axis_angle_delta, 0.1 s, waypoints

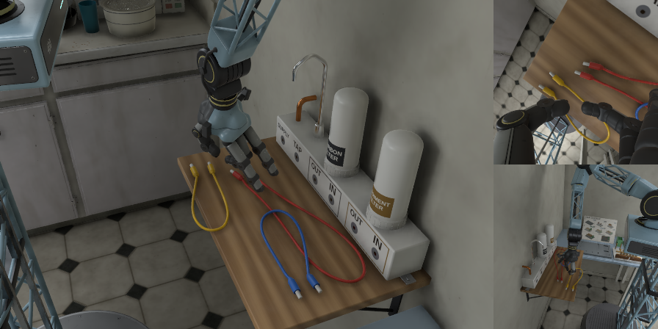R 466 112 966, 0 20 -98, 68 -72 -15, 18, tips 0 -22 158, 30 125 157, 0 19 160, -30 125 156. Camera 329 -821 1649, 16 78 -60, 98 -20 0

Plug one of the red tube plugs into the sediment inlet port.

position: 0.9 -0.1 0.4; rotation: 0.40 -0.36 -0.84 14.1; gripper: 1.9; thumb: 0.0 -0.1 0.0; index: 0.0 0.1 -0.1; middle: 0.0 0.0 0.0; ring: 0.0 0.0 0.0
